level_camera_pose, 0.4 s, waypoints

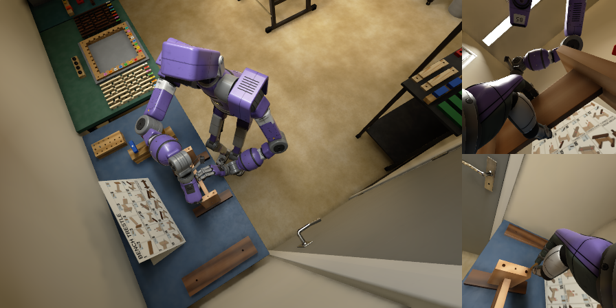R -204 1051 211, 0 100 0, 27 0 -96, 0, tips 15 38 124, 16 56 125, 7 44 66, -10 43 58. L -239 1198 340, -85 -1 -52, 2 100 -5, 63, tips 15 -5 124, 21 -84 125, 4 -84 125, -12 -83 121. Base. Camera 2111, -6 93 36, 100 6 0
R449763303500600500527500404000t500500500i500500500m500500500r500500500 L440800335415499448502600495063t500500500i500500500m500500500r500500500 B500500500

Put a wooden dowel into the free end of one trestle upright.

R450767302500600500527500404000t501506498i501494498 L440800335415499448502600496048t504443482i500530494m500515497r500508499
